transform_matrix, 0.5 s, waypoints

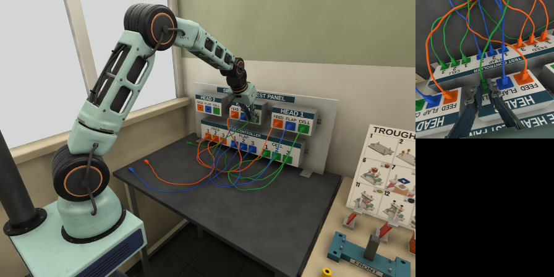R 726 -61 233, 57 0 -82, 1 100 0, 13. Base. Camera -134 -508 570, 71 57 -41, 62 -79 -3
matrix: -0.822 0.008 0.570 0.726 0.008 1.000 -0.001 -0.061 -0.570 0.004 -0.822 0.233; gripper: 0.013
base: 0.000 0.000 0.000

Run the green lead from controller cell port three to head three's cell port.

matrix: -0.817 0.009 0.577 0.746 0.010 1.000 -0.002 -0.060 -0.577 0.004 -0.817 0.232; gripper: 0.000
